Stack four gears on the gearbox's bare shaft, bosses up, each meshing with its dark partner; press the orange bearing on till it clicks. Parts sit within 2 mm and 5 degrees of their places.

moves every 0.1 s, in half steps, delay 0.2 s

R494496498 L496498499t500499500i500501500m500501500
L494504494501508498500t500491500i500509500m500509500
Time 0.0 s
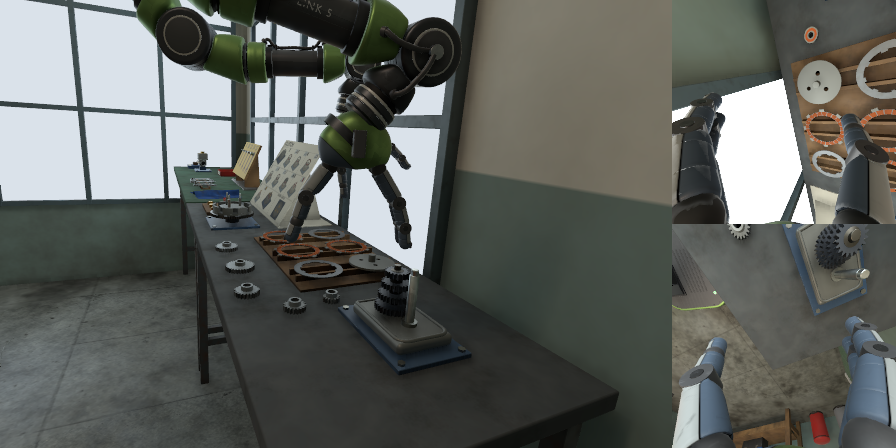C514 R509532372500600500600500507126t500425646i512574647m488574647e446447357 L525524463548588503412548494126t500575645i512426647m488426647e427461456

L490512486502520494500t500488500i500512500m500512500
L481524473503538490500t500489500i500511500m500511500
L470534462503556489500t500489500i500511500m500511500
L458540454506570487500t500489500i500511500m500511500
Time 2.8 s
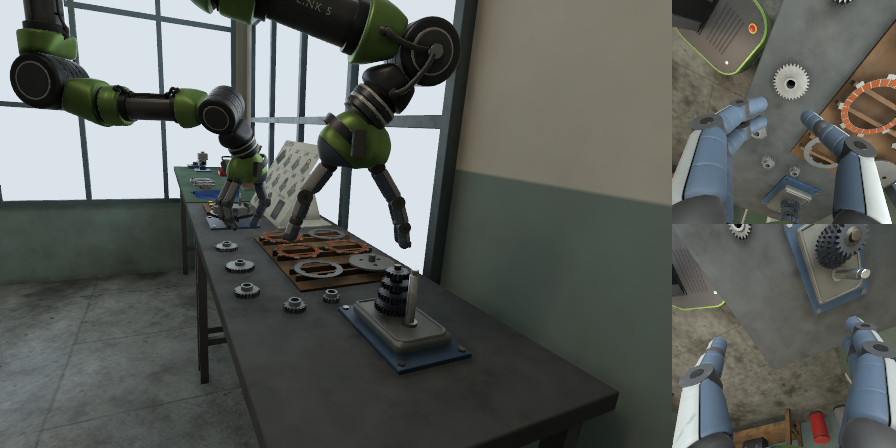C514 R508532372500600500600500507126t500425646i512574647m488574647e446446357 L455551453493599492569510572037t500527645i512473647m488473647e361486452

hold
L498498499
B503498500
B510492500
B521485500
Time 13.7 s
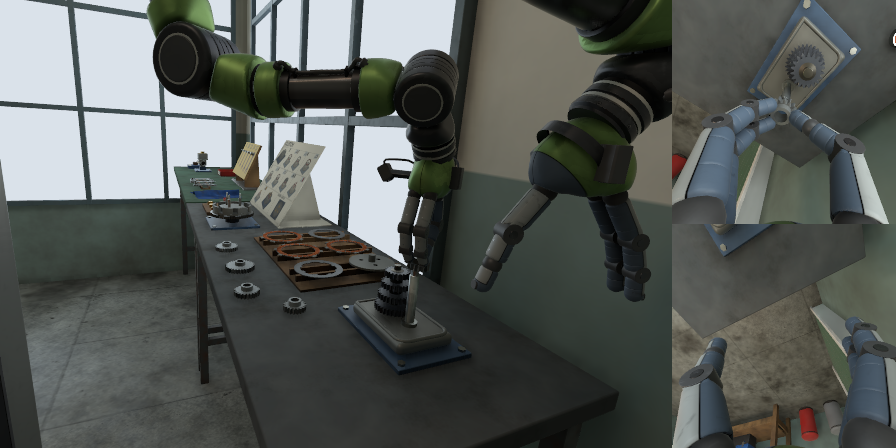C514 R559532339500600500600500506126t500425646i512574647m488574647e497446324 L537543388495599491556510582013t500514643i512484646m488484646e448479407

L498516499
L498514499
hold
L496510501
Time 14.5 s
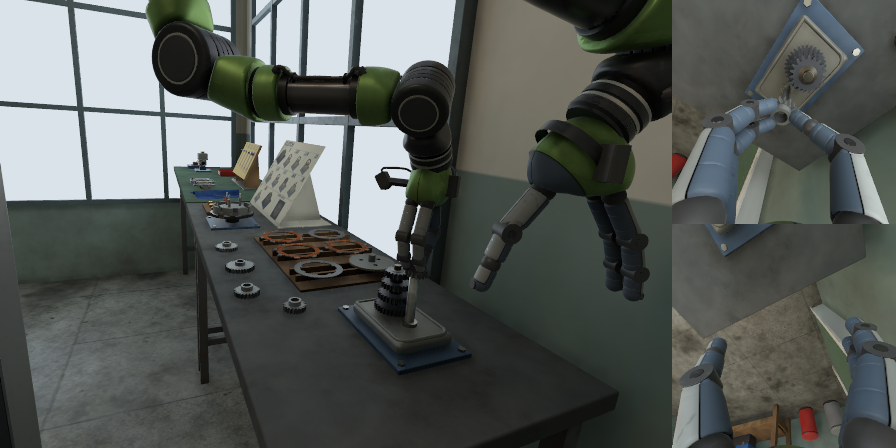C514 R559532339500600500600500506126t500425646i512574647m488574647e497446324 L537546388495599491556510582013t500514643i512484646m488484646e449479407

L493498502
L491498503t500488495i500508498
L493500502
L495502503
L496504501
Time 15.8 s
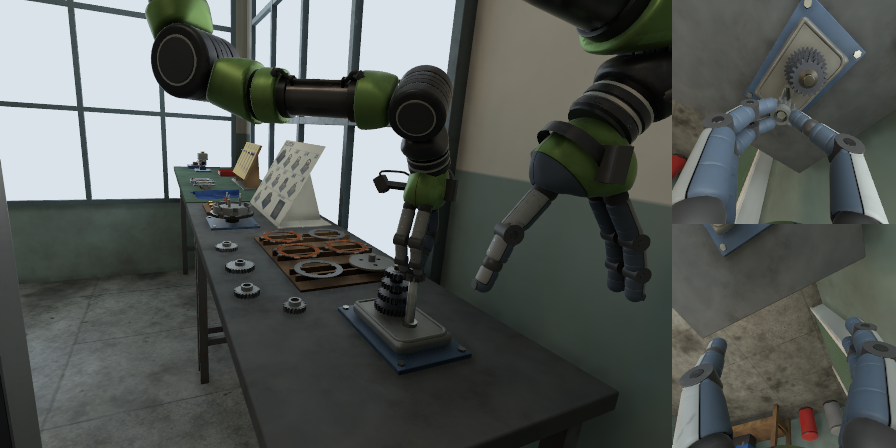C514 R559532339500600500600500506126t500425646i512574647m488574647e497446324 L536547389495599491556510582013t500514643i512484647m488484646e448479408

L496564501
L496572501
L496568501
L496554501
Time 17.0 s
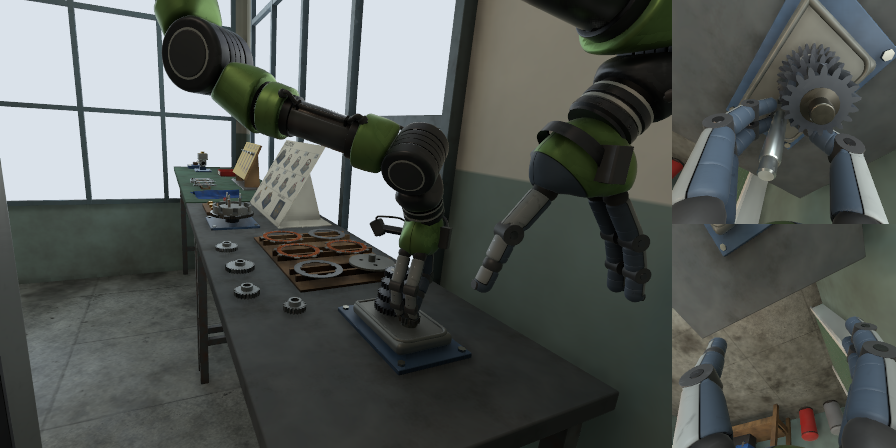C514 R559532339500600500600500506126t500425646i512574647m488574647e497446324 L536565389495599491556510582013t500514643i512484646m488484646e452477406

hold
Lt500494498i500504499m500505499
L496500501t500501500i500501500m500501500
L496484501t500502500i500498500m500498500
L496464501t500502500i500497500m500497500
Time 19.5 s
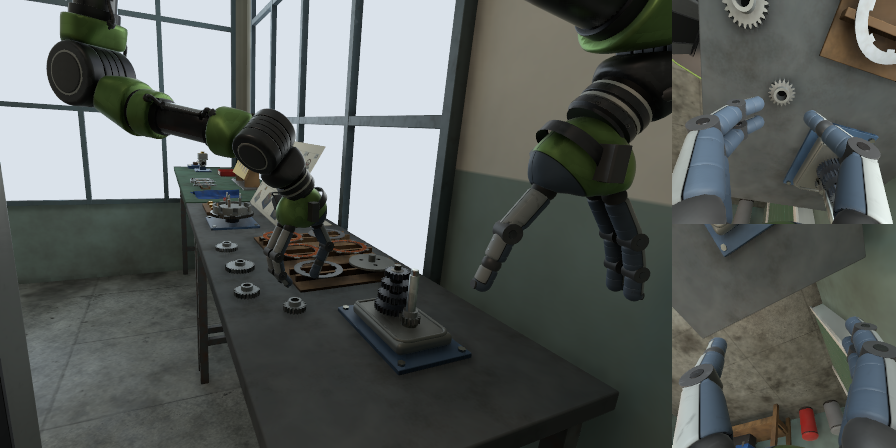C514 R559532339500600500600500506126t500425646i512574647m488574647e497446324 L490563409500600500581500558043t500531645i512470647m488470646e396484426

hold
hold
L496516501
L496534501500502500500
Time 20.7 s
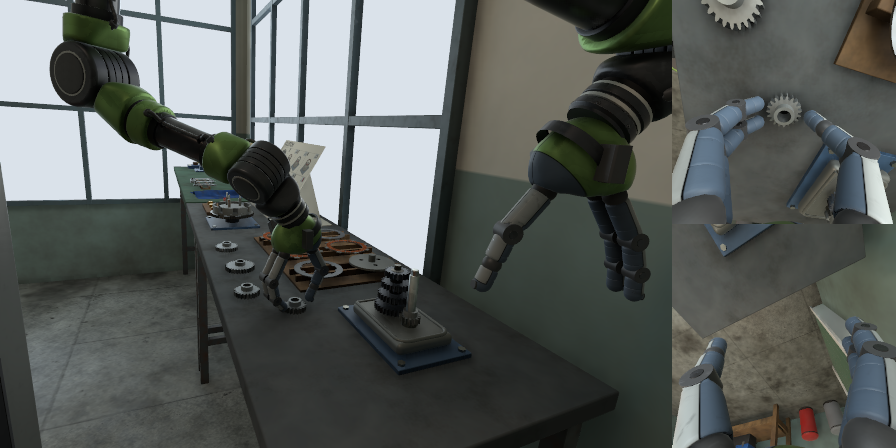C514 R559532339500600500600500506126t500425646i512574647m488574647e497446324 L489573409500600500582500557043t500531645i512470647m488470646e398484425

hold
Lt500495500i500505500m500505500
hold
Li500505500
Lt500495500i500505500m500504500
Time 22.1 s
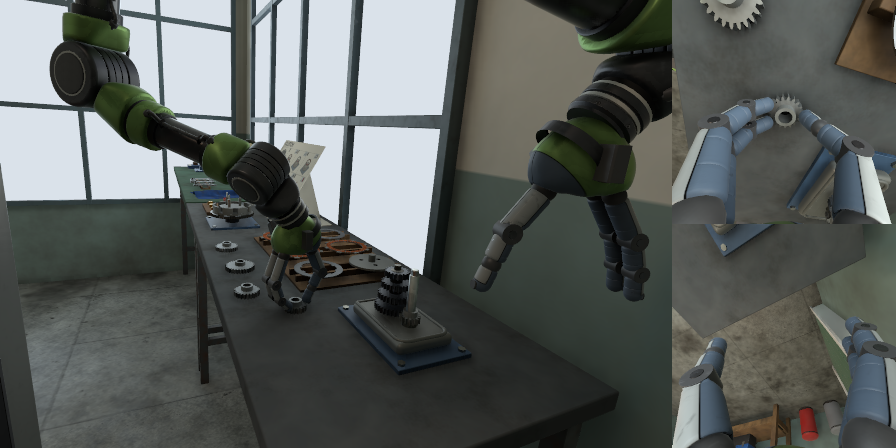C514 R559532339500600500600500506126t500425646i512574647m488574647e497446324 L489574409500600500582500557028t500525645i512480646m488481647e399484425

Lt500492498i500507498m500505498
Lt500494498i500506498
Lt500494498m500506498
Lt500493498i500507498
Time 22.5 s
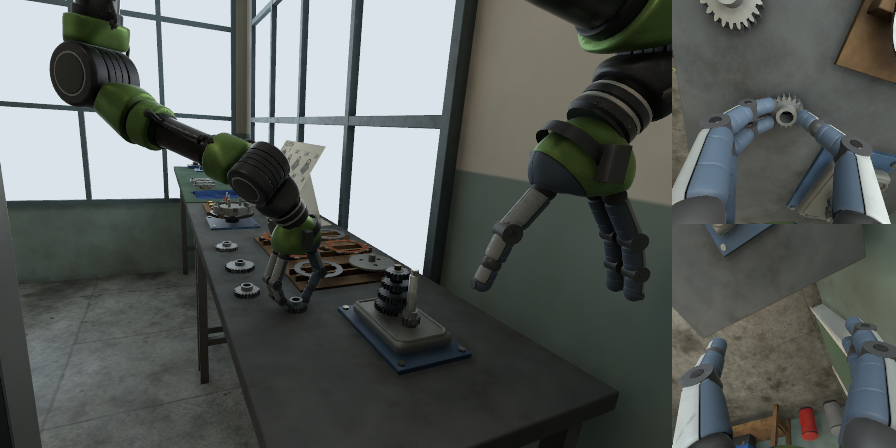C514 R559532339500600500600500506126t500425646i512574647m488574647e497446324 L489574409500600500582500557023t500522644i512482646m488482646e398484425

Lt500492498i500508498m500507498
Lt500491497i500508497m500508497
L498494499
L498482499t500489497i500510497m500509497
L500462500
L500436500500498500500t500488496i500511496m500510496
L508412494500494500500t500487495i500512496m500511496
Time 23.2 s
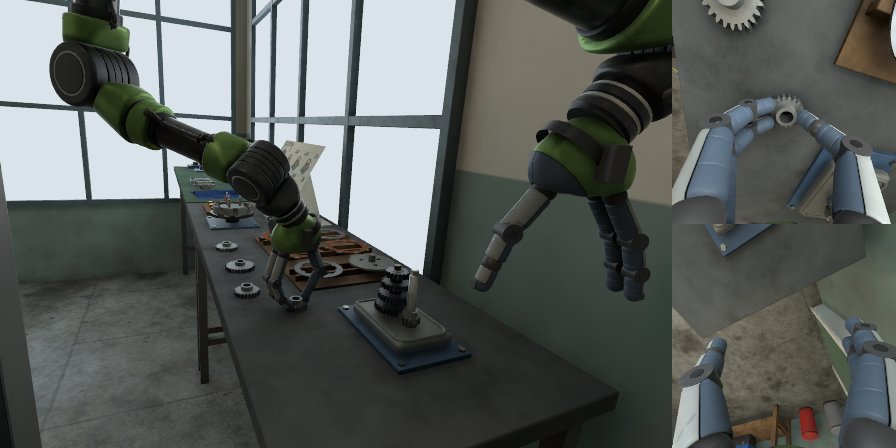C514 R559532339500600500600500506126t500425646i512574647m488574647e497446324 L489572409500600500582500557023t500522645i512482647m488482646e398484425

L522392488500490500500t500486495
L542384477500488500500t500485494i500513495m500512495
L564386467500486500500t500484494i500514495m500513495
L584396457500484500500
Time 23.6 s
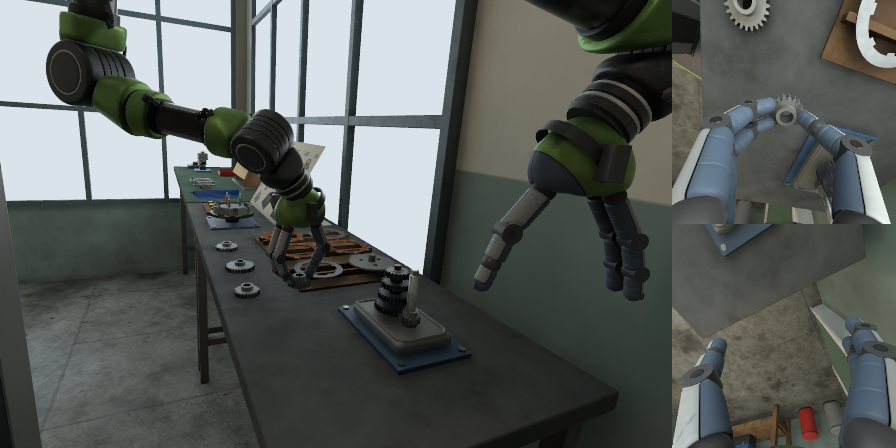C514 R559532339500600500600500506126t500425646i512574647m488574647e497446324 L491559408500600500580500560023t500522645i512482647m488482646e396484426

L597408450500482500500t500483493i500515494m500514494
L609424445500482500500t500482493i500516494m500515494
L616442441500482500500
L618462442500484500500t500480492i500517493m500516494
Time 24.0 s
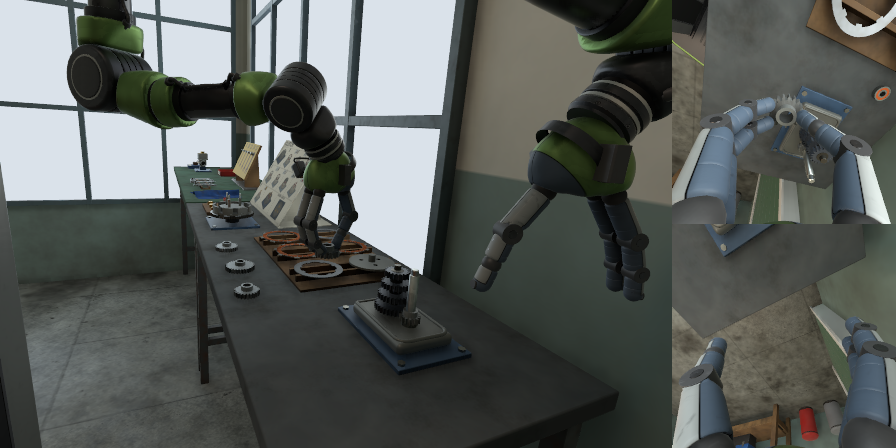C514 R559532339500600500600500506126t500425646i512574647m488574647e497446324 L504544402500600500575500567023t500522644i512482647m488482646e407486422

L618478442500486500500
L608492447500490500500t500479491i500518493m500517493
L596502454
L574510462t500477490i500519492m500519492
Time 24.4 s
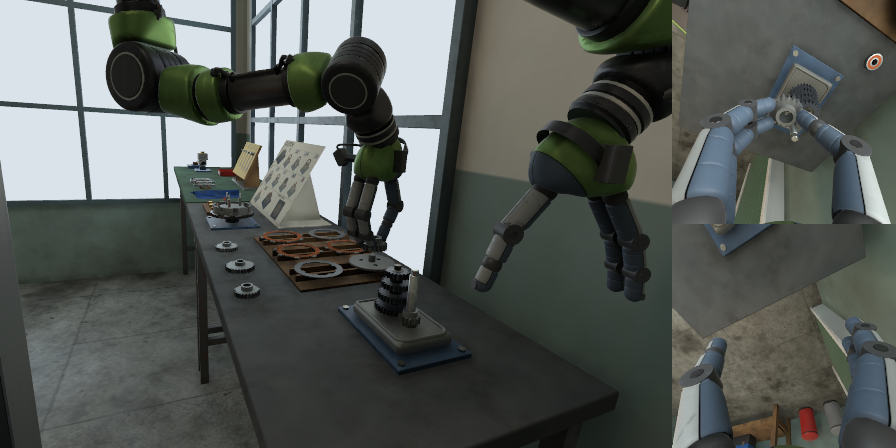C514 R559532339500600500600500506126t500425646i512574647m488574647e497446324 L522538393500600500569500573023t500522644i512482647m488482646e427485414

L552518474
L532520483t500476489i500521491m500520491
L515514492
Lt500475488i500522490m500521491
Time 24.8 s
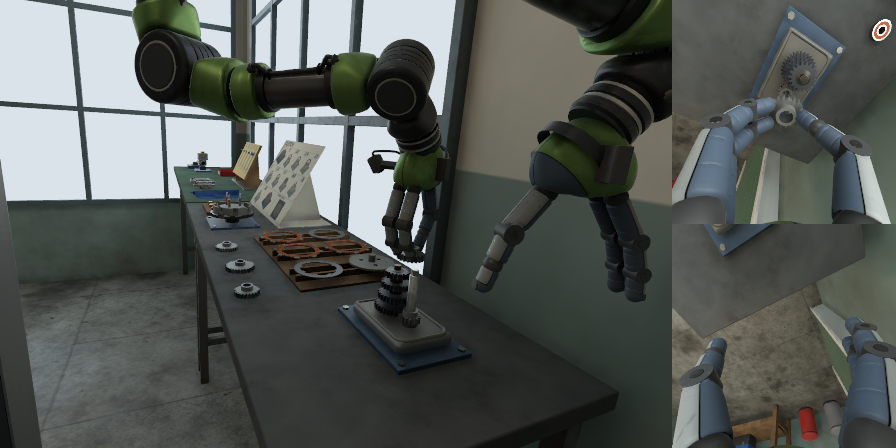C514 R559532339500600500600500506126t500425646i512574647m488574647e497446324 L535541388500600500567500574022t500521644i512482647m488482646e442481408

Lt500474487m500522490
hold
Lt500472486i500524489m500523489
hold
L498502499
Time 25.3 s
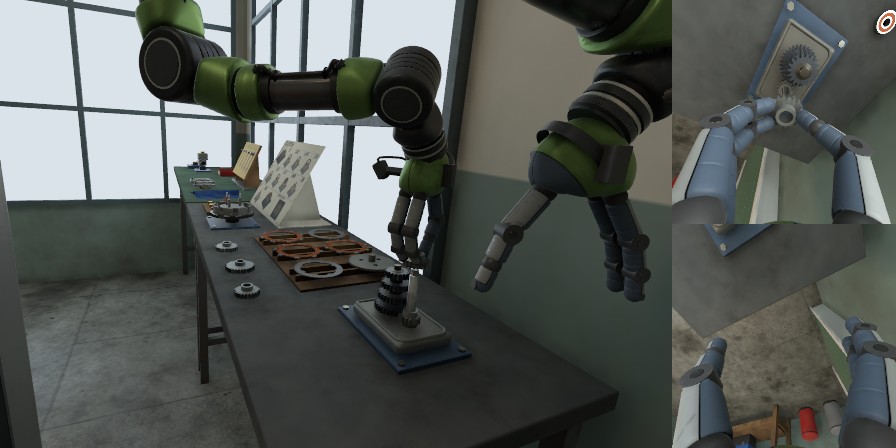C514 R559532339500600500600500506126t500425646i512574647m488574647e497446324 L536542387500600500567500574022t500521644i512482647m488482646e443481407

L498506499500498500500t500470485i500526488m500525489
L500512500500496500500
L500514500t500469484i500527487m500526488
L499514502
L498514501t500468483m500527487
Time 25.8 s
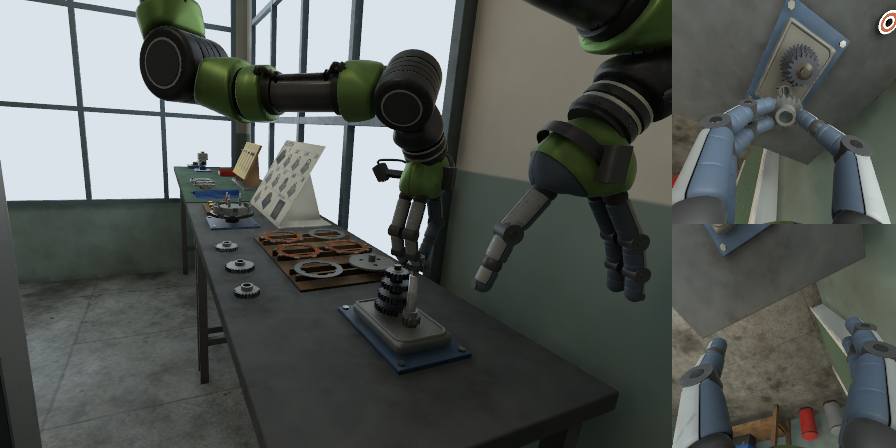C514 R559532339500600500600500506126t500425646i512574647m488574647e497446324 L536543387500600500567500575022t500521644i512482647m488482647e444480407

L498514501
L496514501
L498512499
hold
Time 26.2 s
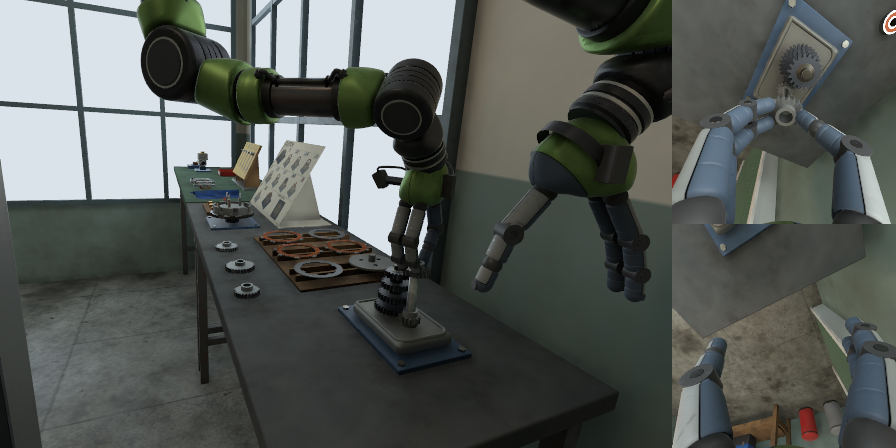C514 R559532339500600500600500506126t500425646i512574647m488574647e497446324 L536546387500600500566500575022t500521644i512482647m488481647e444480407

hold
hold
hold
L496502501
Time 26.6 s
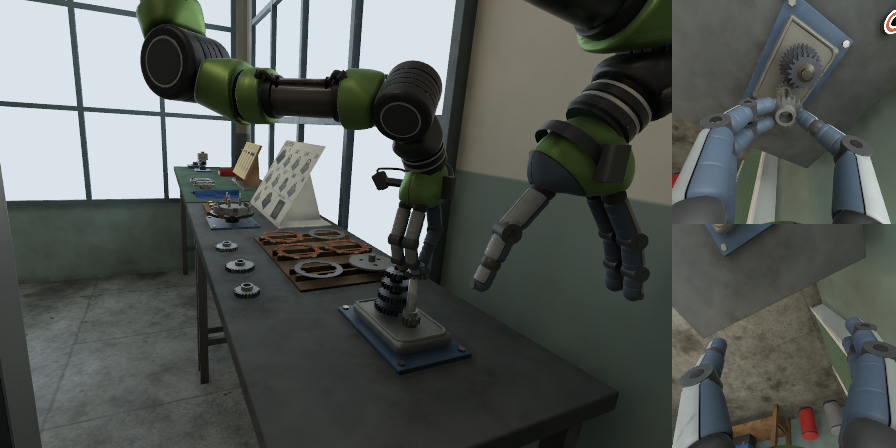C514 R559532339500600500600500506126t500425646i512574647m488574647e497446324 L536546387500600500566500575022t500521644i512482647m488482647e445480407

L495498503
L493498502
L493498502
L493500502
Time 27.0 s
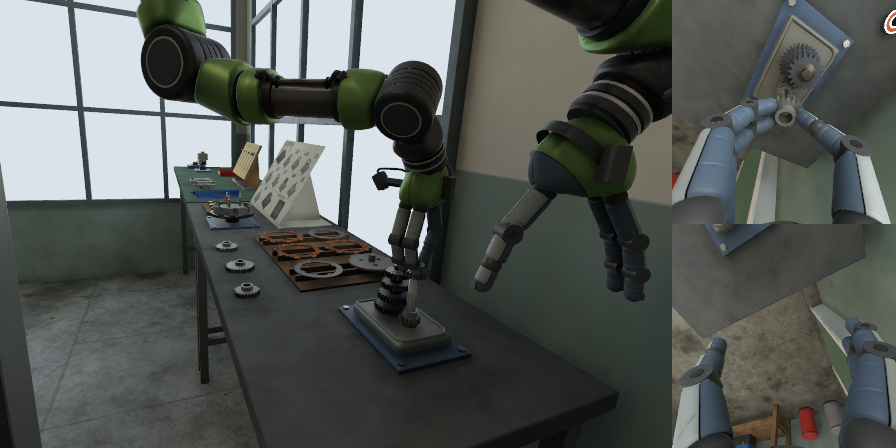C514 R559532339500600500600500506126t500425646i512574647m488574647e497446324 L536546387500600500566500575021t500521644i512484646m488481647e444480407

L496500501
L496502501
L496504501
hold
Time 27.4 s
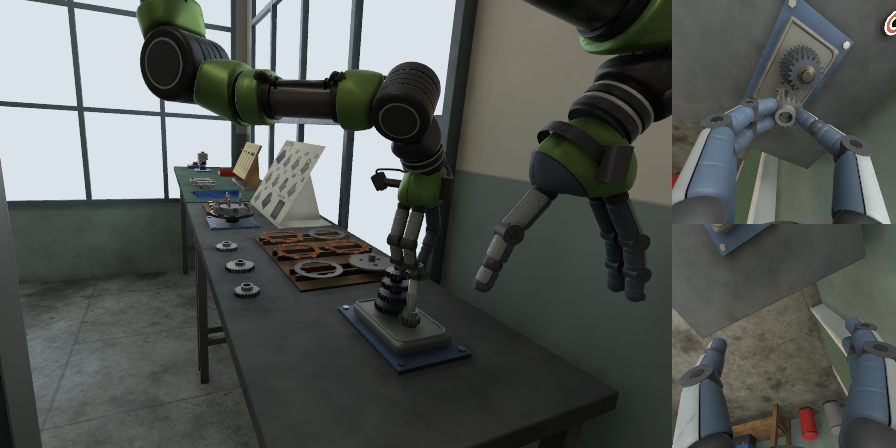C514 R559532339500600500600500506126t500425646i512574647m488574647e497446324 L535546387500600500566500575021t500521644i512484646m488481647e444480407

hold
hold
hold
L496520501
L496542501
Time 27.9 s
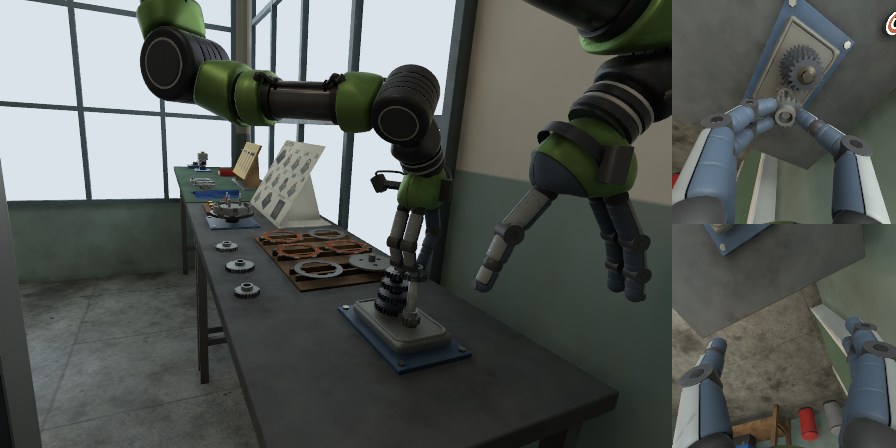C514 R559532339500600500600500506126t500425646i512574647m488574647e497446324 L535547387500600500566500575021t500521644i512484646m488481647e444480407

L496558501
L496558501
L496548501
L496538501
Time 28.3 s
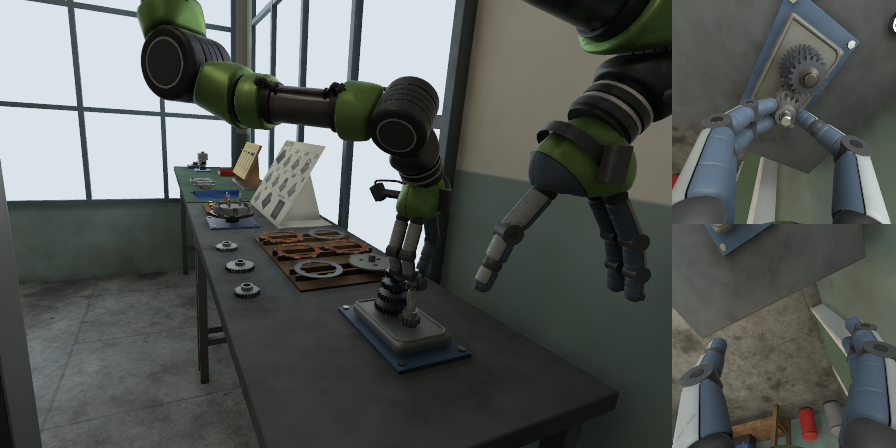C514 R559532339500600500600500506126t500425646i512574647m488574647e497446324 L535553387500600500566500575021t500521644i512484646m488481647e445480407

L496528501
L496522501
L496514501
hold
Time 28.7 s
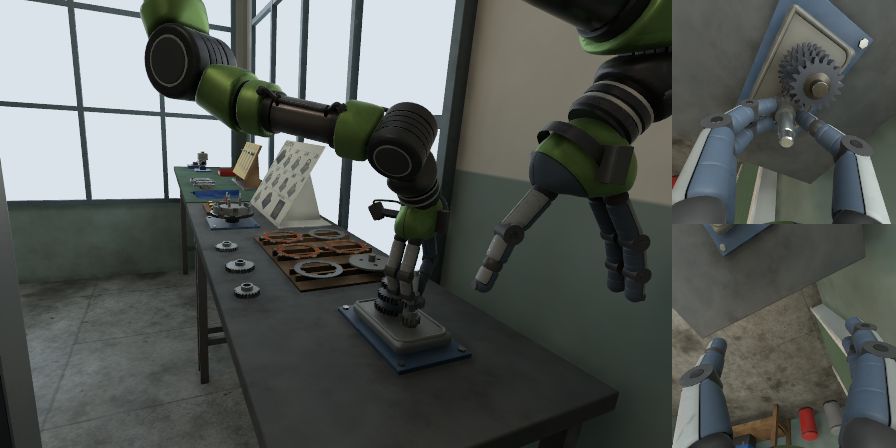C514 R559532339500600500600500506126t500425646i512574647m488574647e497446324 L535559387500600500566500575021t500521644i512484646m488481647e446479406

L496504501
hold
hold
hold
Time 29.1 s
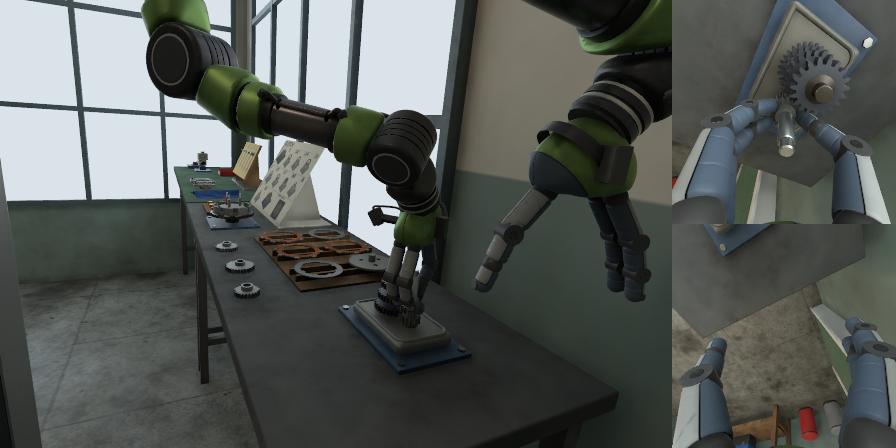C514 R559532339500600500600500506126t500425646i512574647m488574647e497446324 L535560387500600500566500575021t500521644i512484646m488481647e447479406

Lt500472486i500522490m500524489
L496496501t500487494i500507496m500509495
L496482501t500507500i500489500m500491499
L496462501t500514502i500482501m500485500
L498436499t500517502i500479501m500483501
L498416499t500511502i500488501m500489501
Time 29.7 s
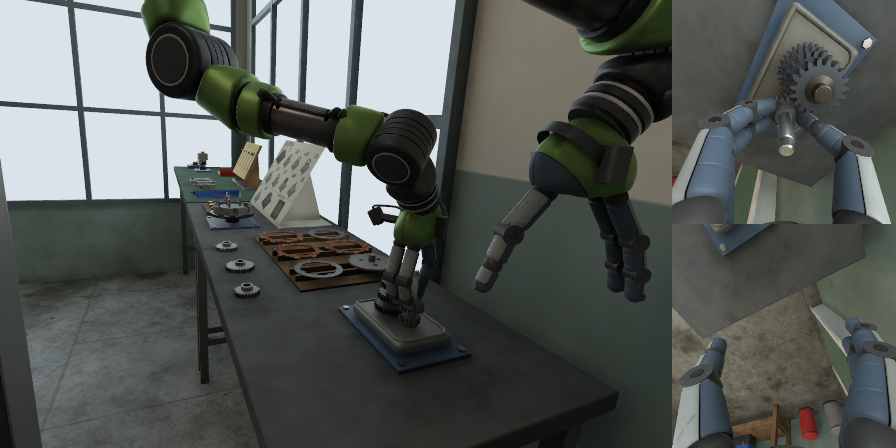C514 R559532339500600500600500506126t500425646i512574647m488574647e497446324 L535558387500600500566500575031t500525644i512477646m488476646e446480406

L491400503500502500500t500504500
L478396510500504500500m500499500
L446412525500506500500t500499500
L413438545500508500500i500501500
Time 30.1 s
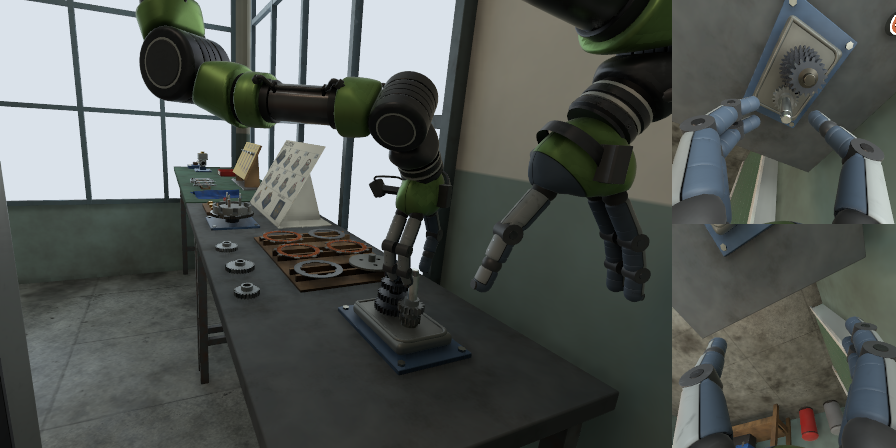C514 R559532339500600500600500506126t500425646i512574647m488574647e497446324 L535547388500600500566500575053t500536646i512465647m488466647e444480407

L384468559500510500500
L369488565500510500500
L365506568500510500500
L366520568501510502500
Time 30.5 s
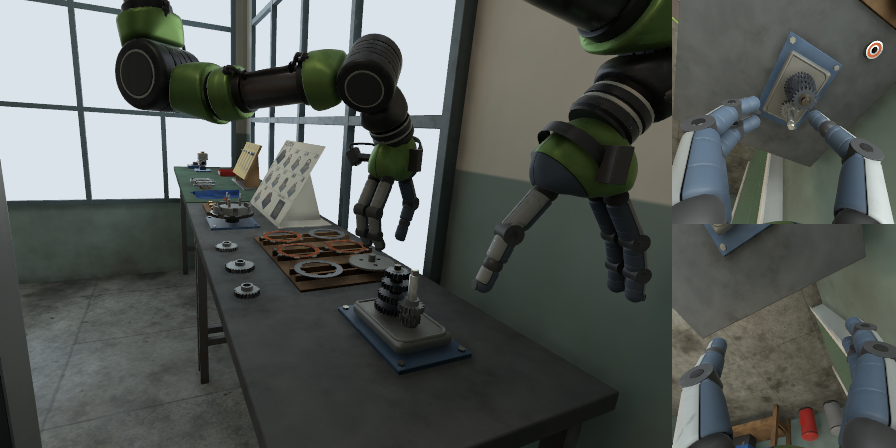C514 R559532339500600500600500506126t500425646i512574647m488574647e497446324 L520537395501600500570500571052t500535646i512466647m488466647e426485415

L369534567501510502500
L371544565502510501500
L372552564500508500500
L373556562500506500500
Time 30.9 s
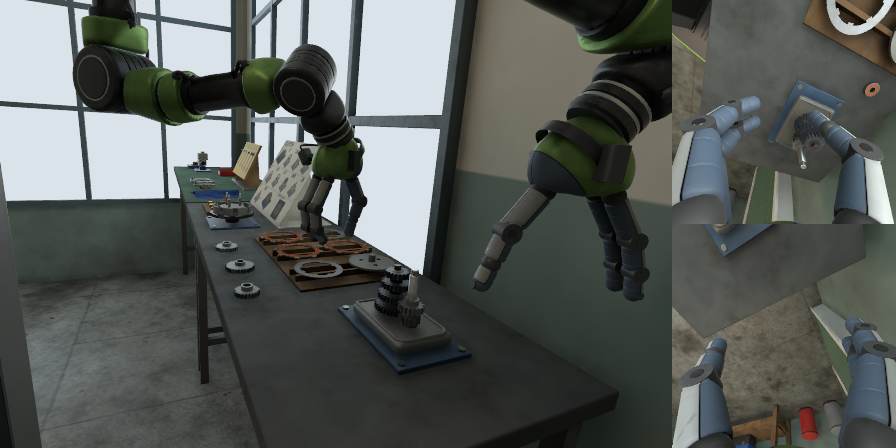C514 R559532339500600500600500506126t500425646i512574647m488574647e497446324 L502541404500600500573500568052t500535646i512466647m488466647e410486421

L374560562
L377562561500500500500
L387566556500496500500
L402566548500494500500
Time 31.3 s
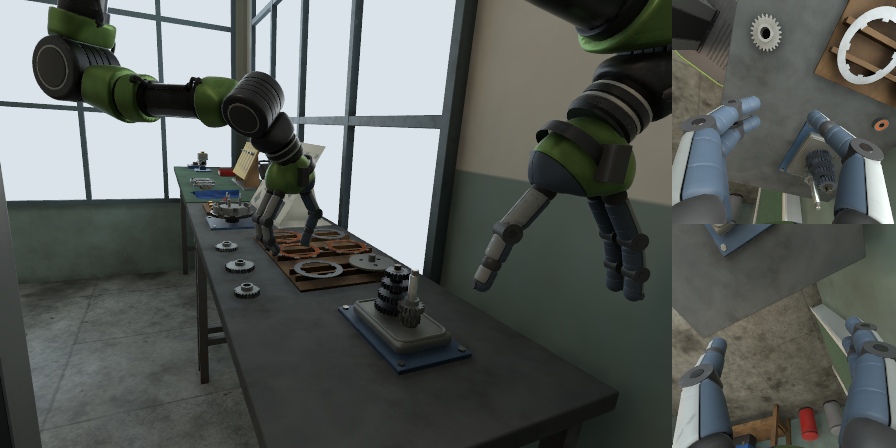C514 R559532339500600500600500506126t500425646i512574647m488574647e497446324 L480551415500600500575500566052t500535646i512466647m488466647e385481429

L422564537500492500500
L442556526500492500500
L464538516
hold
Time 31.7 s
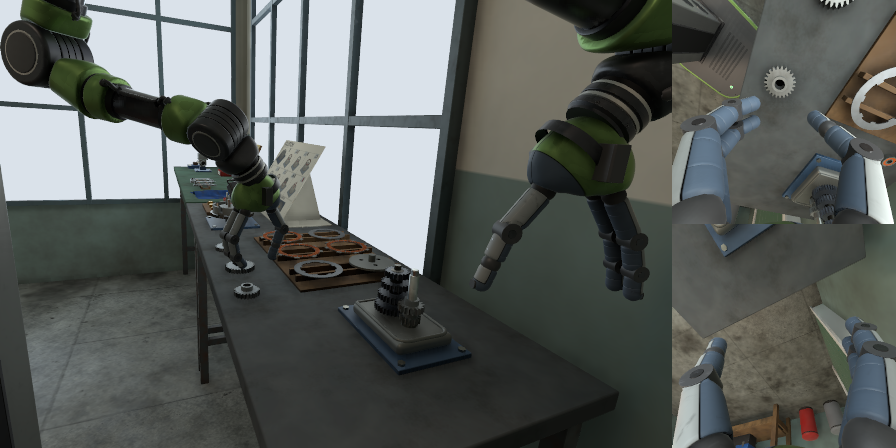C514 R559532339500600500600500506126t500425646i512574647m488574647e497446324 L468560421500600500573500568052t500535646i512466647m488466647e376477430

hold
hold
hold
hold
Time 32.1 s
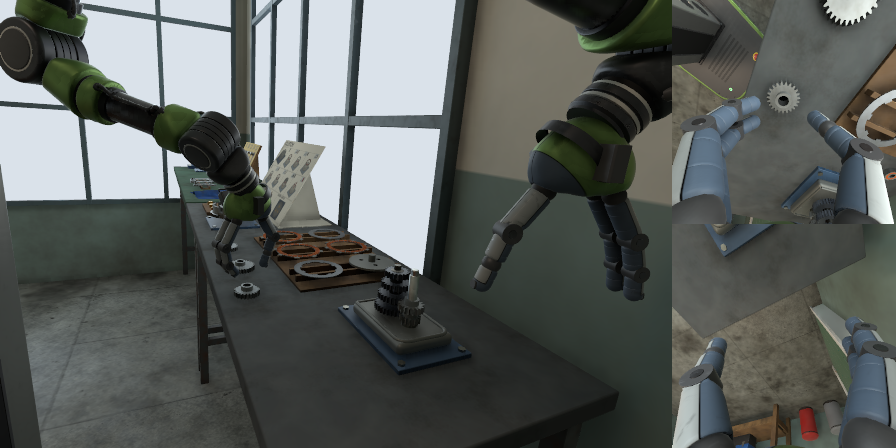C514 R559532339500600500600500506126t500425646i512574647m488574647e497446324 L465563422500600500572500569052t500535646i512466647m488466647e374476430

L498516499
L498532499
L498544499
L496546499
L498540499500502500500
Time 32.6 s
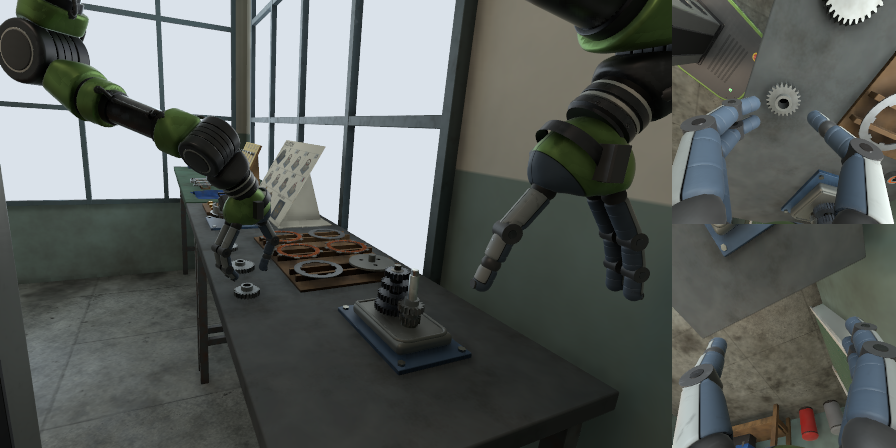C514 R559532339500600500600500506126t500425646i512574647m488574647e497446324 L465566422500600500572500569052t500535646i512466647m488466647e374476429

L498534499
L498522499
hold
L498504499
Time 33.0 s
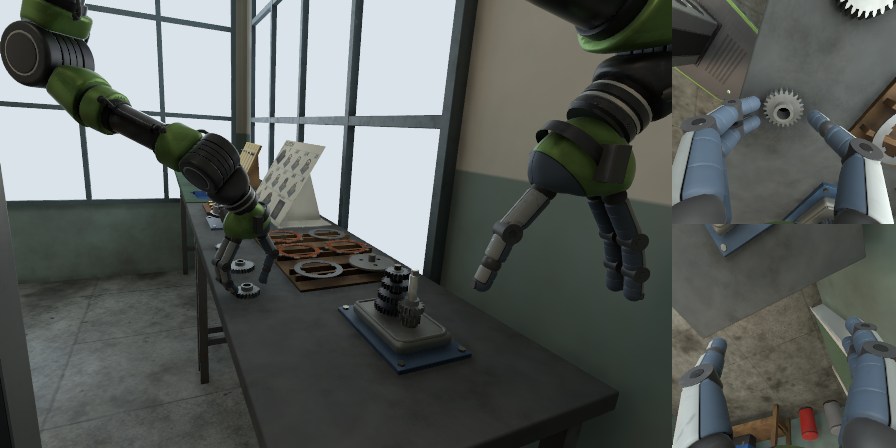C514 R559532339500600500600500506126t500425646i512574647m488574647e497446324 L465573422500600500573500569052t500535646i512466647m488466647e377478429

hold
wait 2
Lt500495500i500505500m500505500
hold
Lt500495500i500505500m500505500
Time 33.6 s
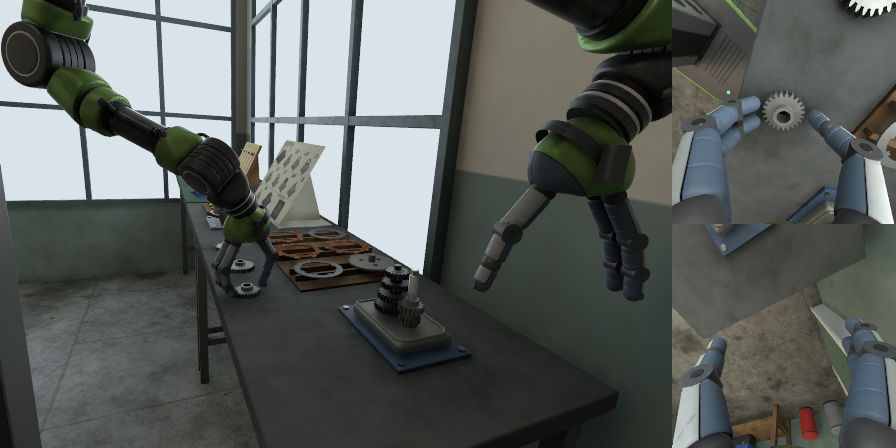C514 R559532339500600500600500506126t500425646i512574647m488574647e497446324 L465574422500600500573500569051t500534646i512467647m488466647e377478429

Lt500495500i500505500m500505500
Lt500495500i500505500m500505500
Lt500495500i500505500m500505500
Lt500499500i500505500m500505500
